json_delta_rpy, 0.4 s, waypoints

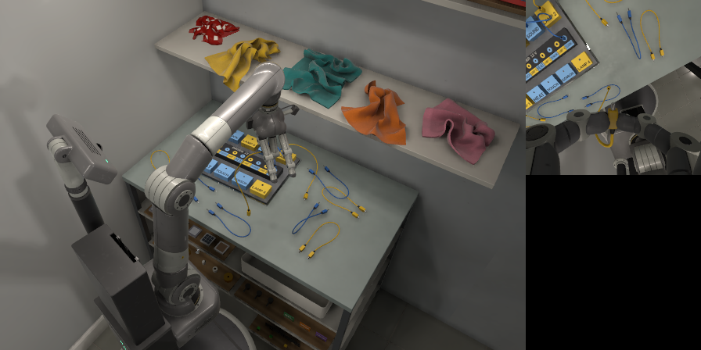R 475 35 367, -1 0 -100, -35 -94 0, 6, tips 0 -16 157, 30 126 156, 0 13 159, -30 126 155. Base. Camera -233 -691 1381, 46 48 -74, 73 -69 0

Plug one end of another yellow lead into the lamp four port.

{"arm": {"position": {"x": -7.9, "y": -11.5, "z": -84.1}, "rotation": {"roll": 3.3, "pitch": 8.5, "yaw": -23.3}, "grip": 0.00, "thumb": {"thumb_x": 0.0, "thumb_y": 12.7, "thumb_z": -6.6}, "index": {"index_x": 0.0, "index_y": 0.3, "index_z": -0.6}, "middle": {"middle_x": 0.0, "middle_y": -21.3, "middle_z": -12.4}, "ring": {"ring_x": 0.0, "ring_y": -0.1, "ring_z": 0.1}}}
